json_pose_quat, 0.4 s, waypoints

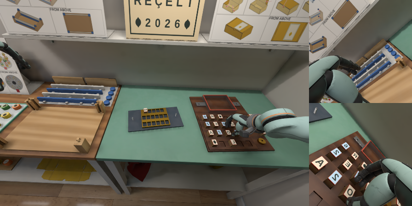R 466 -396 54, 0 0 -100, 100 -9 0, 30, tips 13 18 105, 20 60 105, 5 60 105. L 523 303 329, 0 1 -100, -100 0 0, 81, tips 13 10 103, 18 -89 104, 3 -90 105. Base. Camera 206 -12 509, 70 -11 -70, -13 -99 3
{"right": {"position": [0.466, -0.396, 0.054], "rotation": [0.001, 0.739, 0.673, -0.001], "gripper": 0.030, "thumb": [0.013, 0.018, 0.105], "index": [0.020, 0.060, 0.105], "middle": [0.005, 0.060, 0.105]}, "left": {"position": [0.523, 0.303, 0.329], "rotation": [0.001, -0.708, 0.706, 0.003], "gripper": 0.081, "thumb": [0.013, 0.010, 0.103], "index": [0.018, -0.089, 0.104], "middle": [0.003, -0.090, 0.105]}, "base": [0.000, 0.000, 0.000]}

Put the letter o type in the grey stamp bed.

{"right": {"position": [0.465, -0.398, 0.053], "rotation": [0.001, 0.741, 0.672, 0.000], "index": [0.020, 0.060, 0.106]}, "left": {"position": [0.523, 0.303, 0.328]}}
